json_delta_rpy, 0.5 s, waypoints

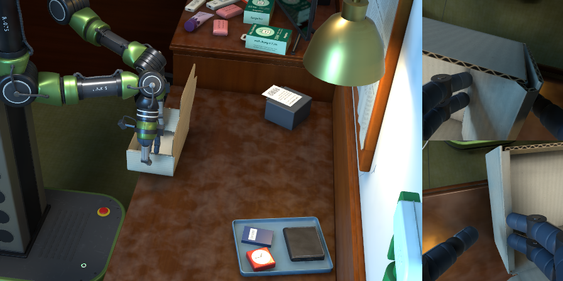R 394 -137 786, 2 22 -98, 5 97 22, 28, tips 0 -23 145, 12 22 147, -12 22 147. L 377 100 734, 12 -18 -98, -7 98 -19, 48, tips 0 35 145, 12 -28 146, -12 -30 146. Base. Camera 697 -1549 1955, -7 79 -61, 99 12 4

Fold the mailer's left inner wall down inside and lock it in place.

{"right": {"position": {"x": -2.4, "y": -0.8, "z": -7.4}, "rotation": {"roll": -0.8, "pitch": 0.3, "yaw": 0.0}, "thumb": {"thumb_x": 0.0, "thumb_y": 0.1, "thumb_z": 0.0}, "index": {"index_x": 0.0, "index_y": 2.5, "index_z": 2.0}, "middle": {"middle_x": 0.0, "middle_y": -2.6, "middle_z": -0.8}}, "left": {"position": {"x": 8.6, "y": 6.3, "z": -12.2}, "rotation": {"roll": 7.0, "pitch": -1.3, "yaw": -6.3}, "grip": 0.25, "thumb": {"thumb_x": 0.0, "thumb_y": -8.4, "thumb_z": -0.9}, "index": {"index_x": 0.0, "index_y": 8.5, "index_z": -0.9}, "middle": {"middle_x": 0.0, "middle_y": 9.1, "middle_z": -0.9}}, "base": {"forward": 0.1, "left": 0.0, "turn_left": 0.0}}
